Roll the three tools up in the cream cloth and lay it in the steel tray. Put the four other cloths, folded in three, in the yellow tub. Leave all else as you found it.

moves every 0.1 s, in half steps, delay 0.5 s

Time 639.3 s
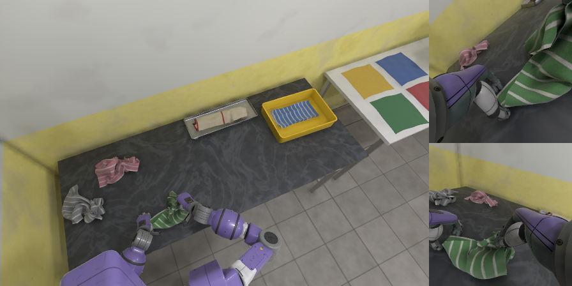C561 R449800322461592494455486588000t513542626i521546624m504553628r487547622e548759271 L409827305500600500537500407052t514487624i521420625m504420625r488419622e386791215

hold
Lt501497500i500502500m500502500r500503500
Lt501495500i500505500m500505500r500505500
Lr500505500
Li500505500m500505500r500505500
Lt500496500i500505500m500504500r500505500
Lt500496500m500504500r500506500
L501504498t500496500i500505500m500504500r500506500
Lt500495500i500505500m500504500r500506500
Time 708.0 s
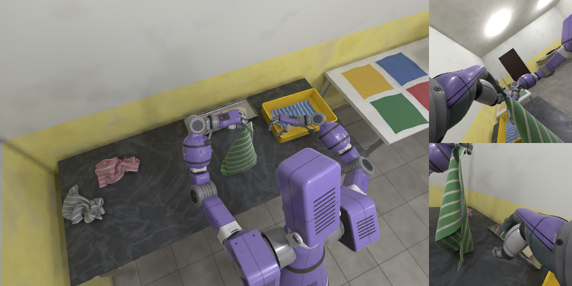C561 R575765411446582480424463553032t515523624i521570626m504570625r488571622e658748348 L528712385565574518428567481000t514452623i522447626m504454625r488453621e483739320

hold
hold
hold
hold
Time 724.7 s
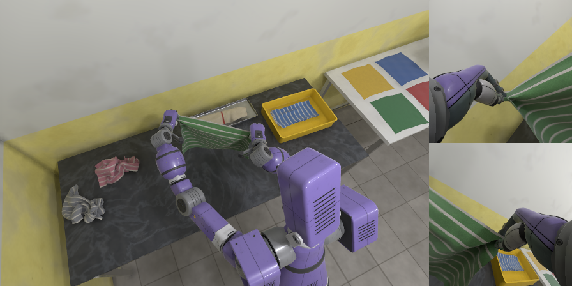C561 R542746398503587549505451587000t514539625i520551626m504551625r488547621e598763354 L447749419505587550491550414000t514452623i522447626m504454625r488453621e471737311

hold
hold
hold
hold
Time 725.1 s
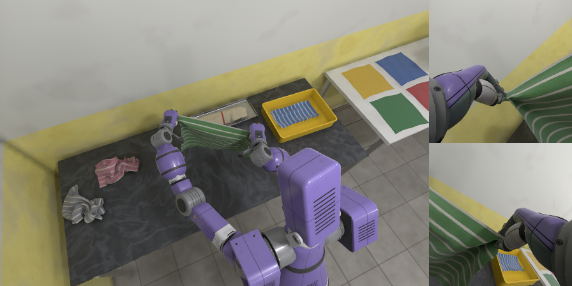C561 R542746398503587549505451587000t514539625i520551626m504551625r488547621e598763354 L447749419505587550491550414000t514452623i522447626m504454625r488453621e471737311

hold
hold
hold
hold
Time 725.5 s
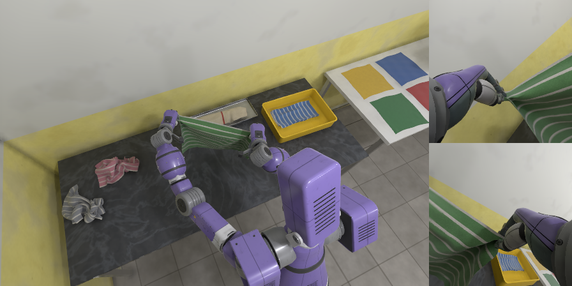C561 R542746398503587549505451587000t514539625i520551626m504551625r488547621e598763354 L447749419505587550491550414000t514452623i522447626m504454625r488453621e471737311

hold
hold
hold
hold
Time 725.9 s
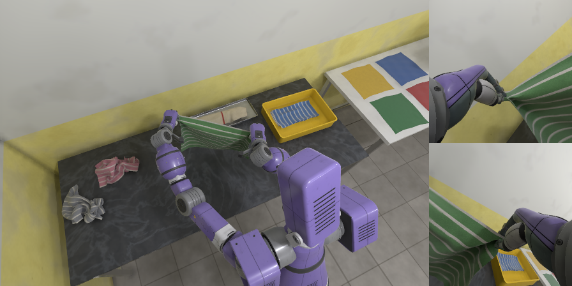C561 R542746398503587549505451587000t514539625i520551626m504551625r488547621e598763354 L447749419505587550491550414000t514452623i522447626m504454625r488453621e471737311

hold
hold
hold
R506506508502500501500 L499504508500498500500t505470483i497523489m501509494
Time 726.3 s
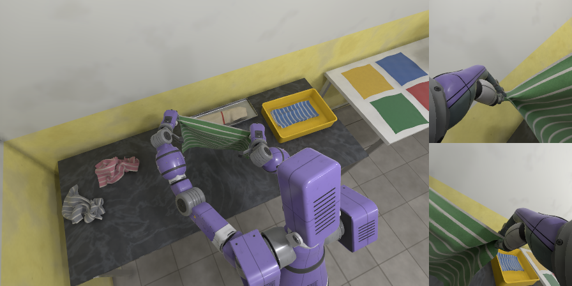C561 R542746398503587549505451587000t514539625i520551626m504551625r488547621e598763354 L447749419505587550491550414000t514452623i522447626m504454625r488453621e471737311

R513512517504498499500 L500510519502496501500t504474486i497521490m501508495
R517524523506498500500 L501520526504494499500t504477488i497519492m501507496
R518536521506500500500 L502530524506492500500t504479489i497518492
R510548508502500501500 L499544508502494501500t503481491i496516493m502505497
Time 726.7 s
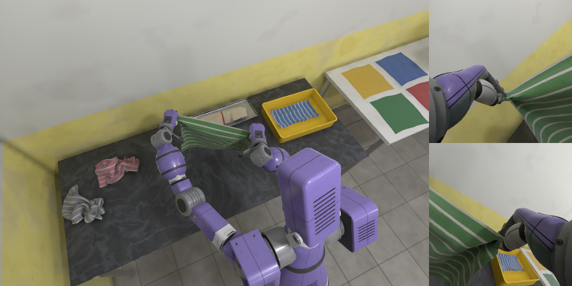C561 R542746398503587549505451587000t514539625i520551626m504551625r488547621e598763354 L447749419505587550491550414000t514452623i522447626m504454625r488453621e471737311

R500554489496500501500 L496552492497496501500t502482491
R495554477494500500500 L493554478494498500500i497515493
R495550473494500500500 L491552471492500499500t503482492
R495548466491500501500e505522480 L491552467491500501500t503482492m499505497
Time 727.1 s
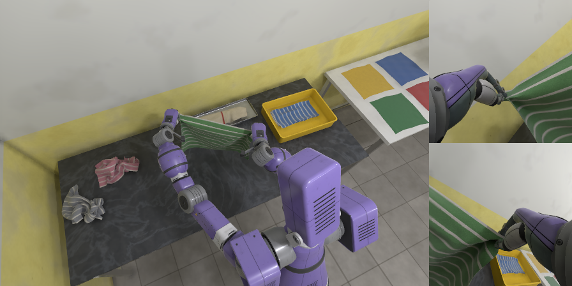C561 R545751402503585553504447585000t514539625i520551626m504551625r488547621e604766353 L447753424503585552494552415000t515452623i524448626m505455625r488453621e474737314

R493546461489500500500e500518481 L490546462491500501500
R490544456489500500500e493526472 L490544456489500500500t502483492
R490540456491500501500e485534459 L487538453489500500500i499516494
R491538454492500499500e486534457 L487540453491500501500
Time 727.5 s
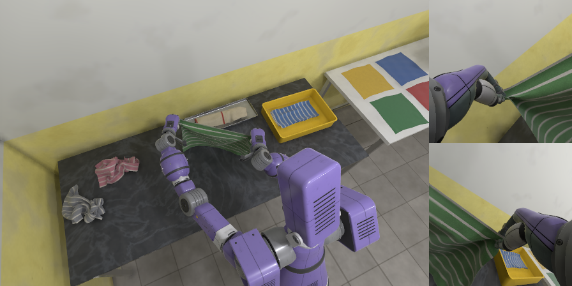C561 R544762398502587549504450587000t514539625i520551626m504551625r488547621e606772348 L446764420503587549495549413000t515453623i521446626m506455625r488453621e473743310

R491538454492500499500e489524464 L489540454492500499500
R490538456491500501500 L488540455492500499500
R490544458491500501500 L488544455489500500500t503484493
R491542459492500499500 L490540458491500501500
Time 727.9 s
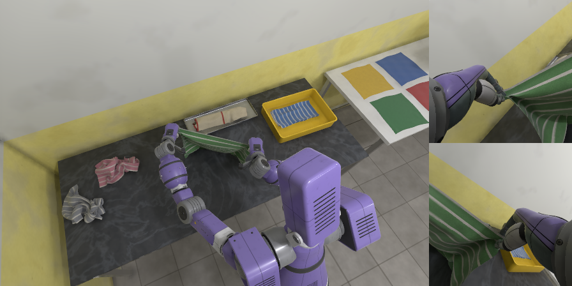C561 R542771389502590543505457590000t514539625i520551626m504551625r488547621e605778342 L444773412502591542495543410000t515453623i521445627m504456624r488453621e470750303

R492544457492500499500 L490542456492500499500
R491542459492500499500 L490540458494500500500
R491544459494500500500 L490542458494500500500
R491544459493500502500 L490542458492500499500
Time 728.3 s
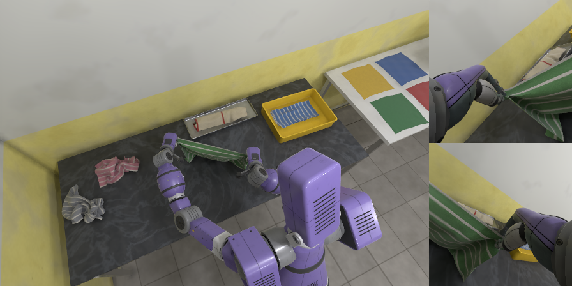C561 R540780380501593538505462593000t514539625i520552626m504551625r488547621e604783335 L442782402502593537495537407000t515452623i521446627m504456624r488453621e467755295

R491544459493500502500e505514474 L490542458492500499500e489510464
R491542459494500500500e504510478 L491540459493500502500m501504498
R491544459492500499500 L490542458493500502500
R492542457491500501500 L490540458494500500500
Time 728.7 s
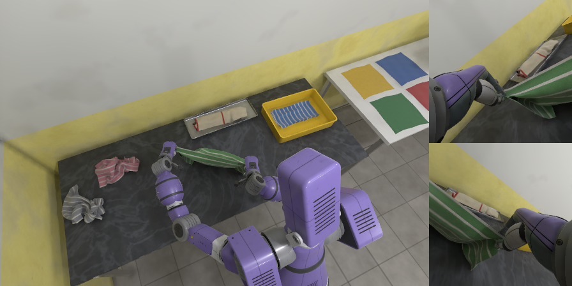C561 R538789371502595532504467594000t514539625i520552626m504551625r488547621e603786328 L440791393501595532495532405000t515452623i521445627m504456624r488453621e466760288

R492542457493500502500 L490540458492500499500
R491542459494500500500 L490540458492500499500
R491542459494500500500 L490540458494500500500
R490544458492498499500 L491542459493498502500
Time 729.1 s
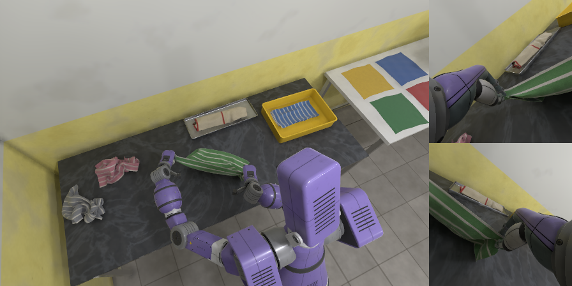C561 R536799361501596527505473596000t514539625i520552626m504551626r488547621e604789322 L437800383501596527495527404000t515452623i521445627m504455624r488453621e464762281

R492544457492498499500 L491540459493500502500
R492542457493500502500e502506477 L490538458494500500500
R490540456493500502500 L490538456492500499500
R491540454493500502500 L489538454491500501500
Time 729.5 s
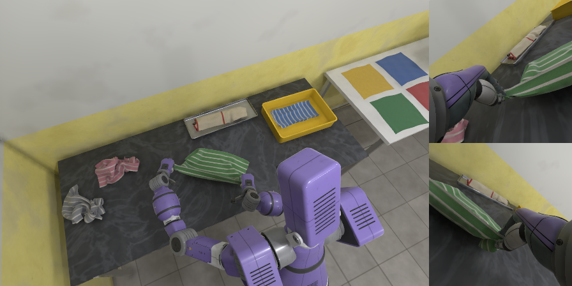C561 R534808352501597523505477597000t514539625i520552626m504551626r488547621e604792315 L435808374501598522495522403000t515452623i522445627m504455624r488453621e463764274

R491536454492500499500 L487536453491500501500
R490530456492500499500 L488530455492500499500
R491522461491500501500 L491522461492500499500
R494516468493500502500 L492516469493500502500
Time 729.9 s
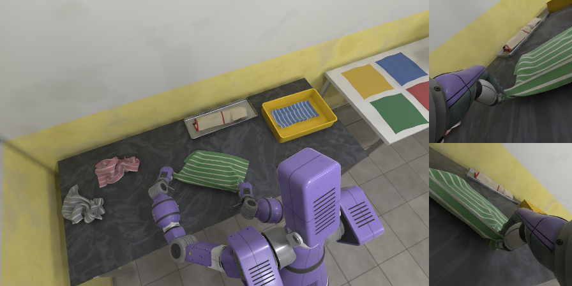C561 R532817343501598517505483598000t514539625i520552626m504551626r488547621e604793310 L433817365501599517495517402000t515452623i522445627m504455624r488453621e463766269

R495510477496500501500 L495510479496500501500
L498506489
R499502496498500499500
hold
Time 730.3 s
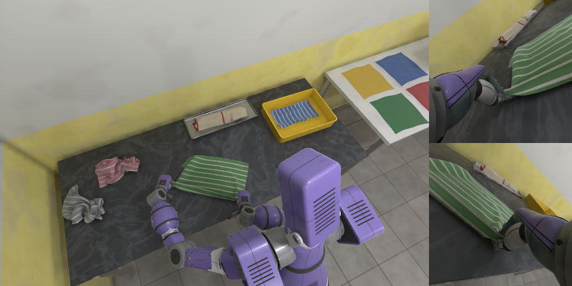C561 R530824334501599512505488599000t514539625i520552626m504551626r488547621e603794303 L431823355501599511495511401000t515452623i522445627m504455624r488453621e463766263

hold
L499496496t502484493m500503498
L499490491t501495497i499506497m500494500r499493502
Lt500516501i500490499m499482503r499482502
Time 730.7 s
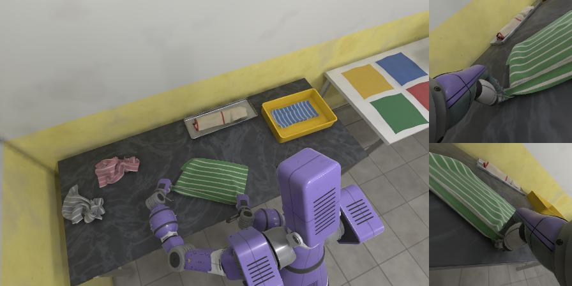C561 R529825330501600510505490599000t514539625i520552626m504551626r488547621e602794302 L430825352501600509495509401000t515453623i521446627m504456624r488453621e462766262

L499498497t500528502i500481500m499473502r499473501
Lt501530503i499479499m499472503r500481499
Lt500521500i499485499m501484499r501491498
Lt500509499i500494499m501492499r501494499
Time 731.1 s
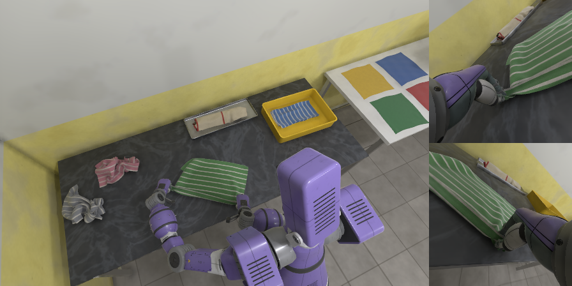C561 R529825330501600509505491599000t514539625i520552626m504551626r488547621e602794301 L430824351501600509495509401000t515452623i521445627m504455624r487451622e462766260

Lt500503500
hold
hold
hold
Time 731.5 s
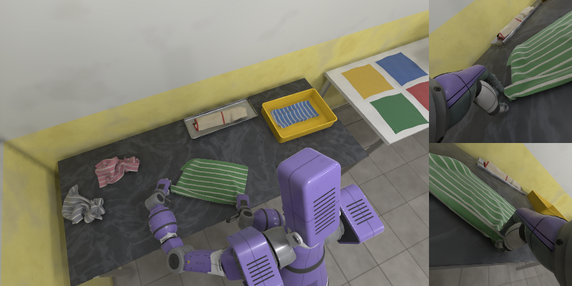C561 R529825330501600509505491599000t514539625i520552626m504551626r488547621e602794301 L430823351501600509495509401041t515481625i521424625m503426626r487427622e462765260

hold
R500500500504500499500 L492490497
R499498497511502500500 L486480493
R500498494519504500500 L479470486
R500498489523506500500 L479464482
R498500487526506499500 L484458479500496500500
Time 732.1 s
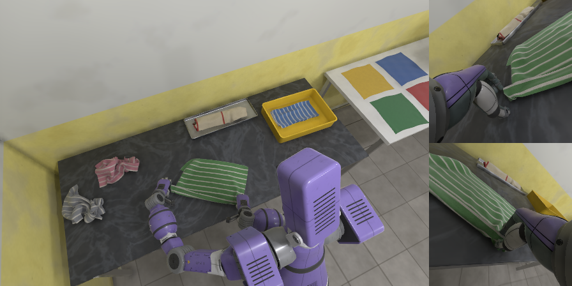C561 R529825330501600509505491599000t514539625i520552626m504551626r488547621e602794301 L430823351501600509495509401046t515484625i521422625m504423625r487422622e462765260

R496500488526506499500e484498496 L493456478498492499500
R498500489526506499500e482496508 L503456480498482499500
R498500489524504498500e480496514 L510456478500474500500
R498500487520504497500e481496506 L514460478500474500500
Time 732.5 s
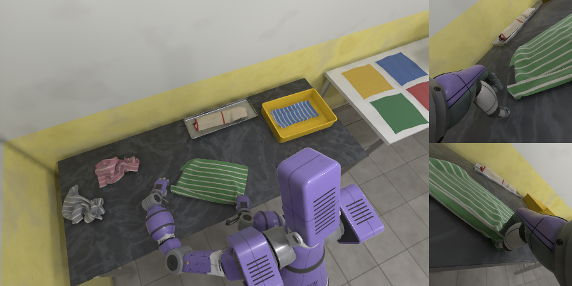C561 R529825330501598521507479597000t514539625i520552626m504551626r488547621e601794300 L426818349500600509495509401046t515484625i521422625m504423625r487422622e460763258

R498500489518504498500 L514466479500478500500
R497500490513502498500 L512474483500482500500
R496502492509500499500 L511484487500488500500
L506492494
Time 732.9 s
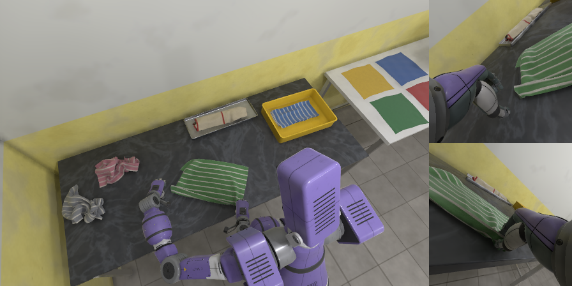C561 R528824328504592539511460591000t514539625i520551626m504551626r488547621e598794301 L426808344499600508507508401046t515484625i521422625m504423625r487422622e457758249

hold
R500500500500500500500
hold
L500500500
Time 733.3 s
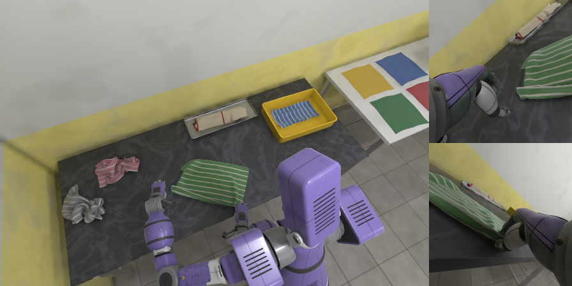C561 R528824326506587549512451586000t514539625i520551626m504551625r488547621e595793300 L429802340498600508520508402046t515484625i521422625m504423625r487422622e456754242

hold
Rt503524491i499485494
R502496501494498500500t502514495i500494498m500501499r499507502
R501492503487496500500t501493499i501512501m500516501r499518502
R501490503485494501500t501480499i501522500m500520500r499527501
R501490503485494501500t501475500i500525499m500522500r501519499
Rt500483500i500517499
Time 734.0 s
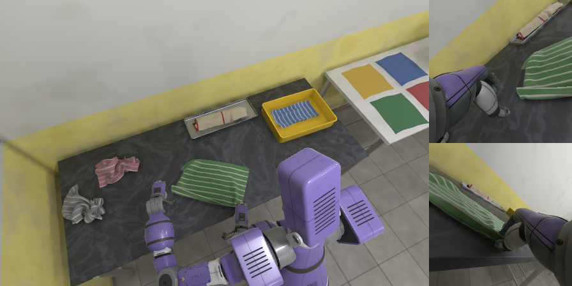C561 R528824326506587549512450586000t514539625i520551626m504551625r488547621e595793300 L429802340498600508521508402046t515484625i521422625m504423625r487422622e456754242

R500498500i500507500r501506499
Ri500501500
hold
hold
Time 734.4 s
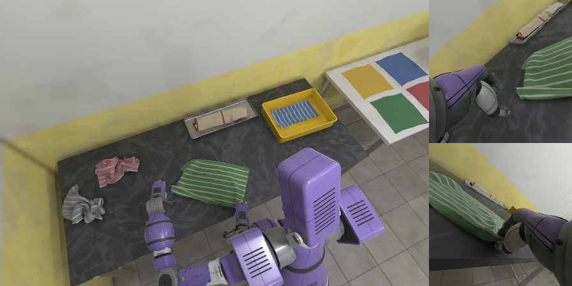C561 R528823326504591542509458590024t515527625i521566626m504567626r487569623e597794301 L429802340498600508521508402046t515484625i521422625m504423625r487422622e456754242

hold
hold
hold
hold
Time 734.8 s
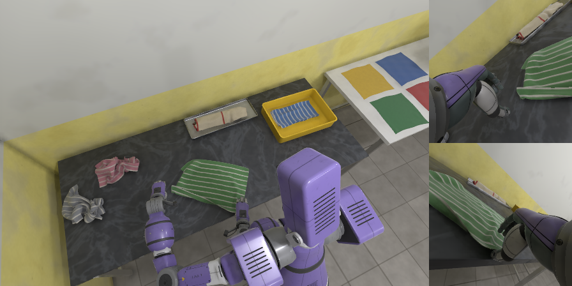C561 R528822326504592539508460592046t515516625i521577626m504577625r488577622e598794301 L429802340498600508521508402046t515484625i521422625m504423625r487422622e456754242

hold
hold
R503486503494496500500
R504472506487494500500e514502503
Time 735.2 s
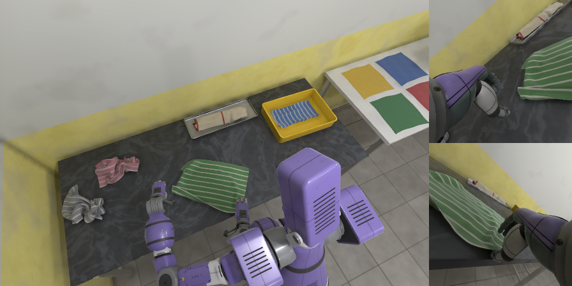C561 R528822326504592539508460591046t515516625i521577626m504577625r488578622e598794301 L429802340498600508520508402046t515484625i521422625m504423625r487422622e456754242

R509460510483490500500e521504495
R510452512478486501500e524506492
R515452518478482501500e526504492
R515460524481478500500e526504492
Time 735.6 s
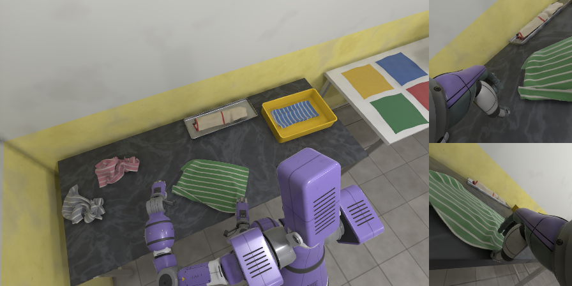C561 R528821326503592538507462592046t515516625i521577626m504577625r488578622e598794302 L429802340498600508521508402046t515484625i521422625m504423625r487422622e456754242

R516466538485474499500e530502504
R515472552491470497500
R512476568494468498500
R508478577494468498500
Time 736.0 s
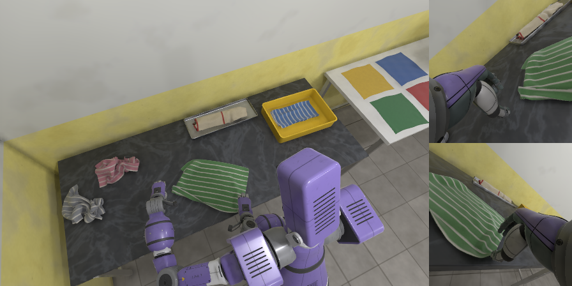C561 R530812328500597524498476597046t515516625i521577626m504577625r488578622e603795300 L429802340498600508520508402046t515484625i521422625m504423625r487422622e456754242

R506480585492468497500
R501484585492470497500
R494488583494470500500e519478571
R486492574494468500500
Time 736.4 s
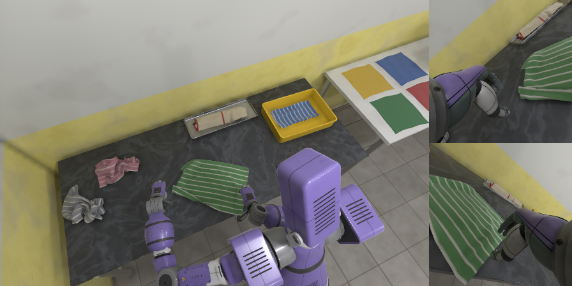C561 R533806338497599515477484596046t515516625i521577626m504577625r488578622e609794306 L429802340498600508520508402046t515484625i521422625m504423625r487422622e456754242

R483496566494468498500
R479498558496468499500
R476502555496468499500
R476504555497468497500
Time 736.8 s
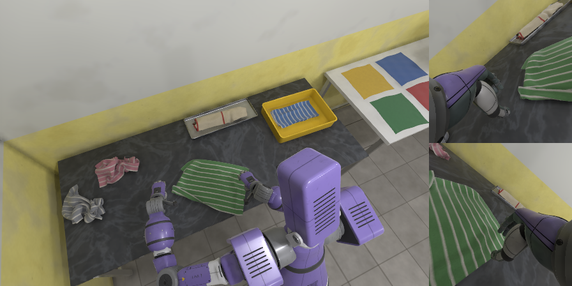C561 R534802356496599509455490589046t515516625i521577626m504577625r488578622e614791320 L429802340498600508520508402046t515484625i521422625m504423625r487422622e456754242

R475508553497468497500
R475510553497468497500
R475510553497468497500
R474512550497470497500
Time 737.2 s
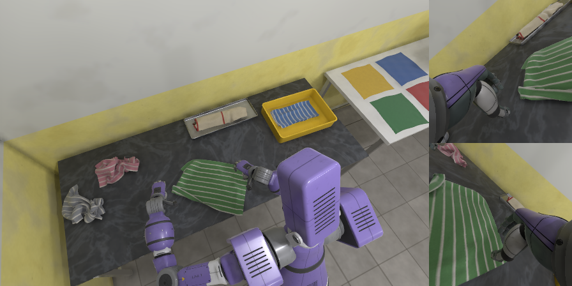C561 R529802369496600505434494575046t515516625i521577626m504577625r488578622e615785332 L429802340498600508520508402046t515484625i521422625m504423625r487422622e456754242

R474514544498472499500
R476514538498474499500
R482512527498480499500
R487508519500488500500
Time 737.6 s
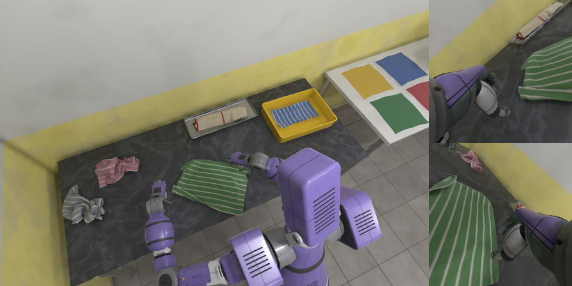C561 R524804380498600502418498558046t515516625i521577626m504577625r488578622e612779341 L429802340498600508521508402046t515484625i521422625m504423625r487422622e456754242

R493504508500494500500
hold
hold
R498500499 L515500499500492500500
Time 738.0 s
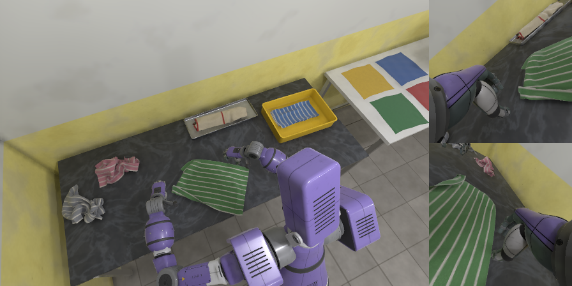C561 R519806388500600499409500541046t515516625i521577626m504577625r488578622e607773347 L429802340498600508521508402046t515484625i521422625m504423625r487422622e456754242

R496502499500498500500 L532500499498486499500
R494502498 L548500496499478497500
R494502498500496500500 L560500494499474497500
R492502497500496500500 L570502493498470499500
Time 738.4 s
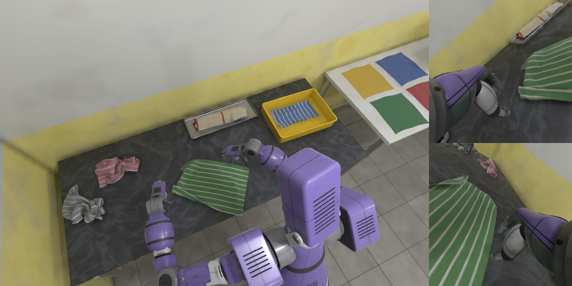C561 R518807389500600499408500539046t515516625i521577626m504577625r488578622e606773348 L429802340498600508520508402046t515484625i521422625m504423625r487422622e456754242

R491504497502496501500 L577502493496466499500
R491504497503494499500 L577502493497464497500
R492506497501494498500 L575502493497466497500
R491506497500496500500 L575504491496466499500
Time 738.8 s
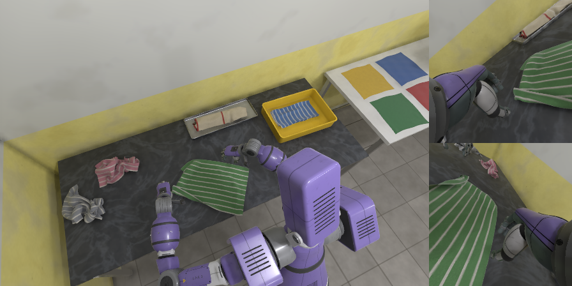C561 R517807389500600499407500537046t515516625i521577626m504577625r488578622e605772348 L438802339498600507535507406046t515484625i521422625m504423625r487422622e458756239

R491508497500496500500 L574504490496466499500
R489508496500494500500 L576506489496466499500
R489508496500494500500 L576506489497466497500
R487510493500494500500 L579512488499466497500
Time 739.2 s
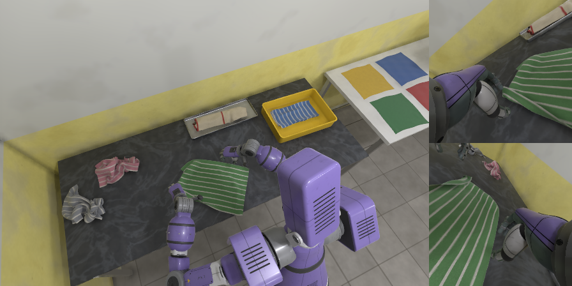C561 R516808389500600500406500533046t515516625i521577626m504577625r488578622e603772348 L455802337498600504557505418046t515484625i521422625m504423625r487422622e464766240

R487512493500494500500 L583520487497466497500
R486514493500494500500 L584528485497466497500e562544535
R487518495500494500500 L577532485496466499500e561538530
R487522495500494500500 L569540486496466499500e565534525
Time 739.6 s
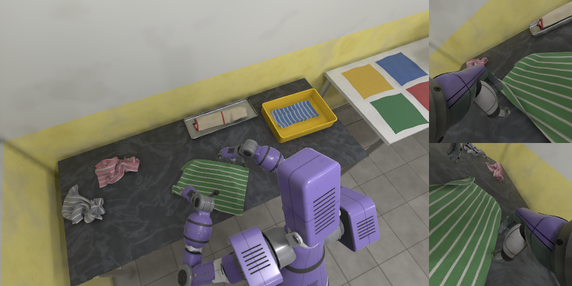C561 R513810388500600500405500530046t515516625i521577626m504577625r488578622e601772348 L471803334498600503576503436046t515484625i521422625m504423625r487422622e474777246

R492526497500494500500 L558546491497468497500e562528518
R494536498 L543554494497476497500
R498544499500498500500 L525556496499486497500
R501542498 L512552496
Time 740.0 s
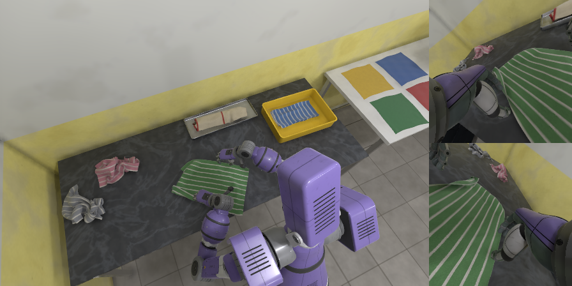C561 R510813386501600500403500525046t515516625i521577626m504577625r488578622e599772347 L488808331499600501590501457046t515484625i521422625m504423625r487422622e487787253

R500532500 L505538498
R500518500 L503522499
R500506500
hold
